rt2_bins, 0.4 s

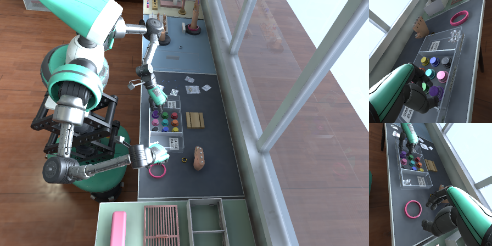R 401 -417 916, 0 0 -100, 59 81 0, 30, tips 16 24 124, 23 69 125, 6 70 125, -10 40 66, -21 39 60. L 395 -59 803, 1 0 -100, -76 65 -1, 14, tips 15 -26 124, 15 -66 125, 6 -45 63, -10 -43 56, -22 -41 51. Base. Camera 398 -930 1827, 11 62 -78, 99 0 14

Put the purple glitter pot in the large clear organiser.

0 128 128 128 128 128 128 174 128 128 128 128 128 128 128 128 128 128 128 128 128 128 128 128 128 120 128 128 128 255 128 128 128 128 128 128 128 128 128 128 128 128 128 128 128 128 128 128
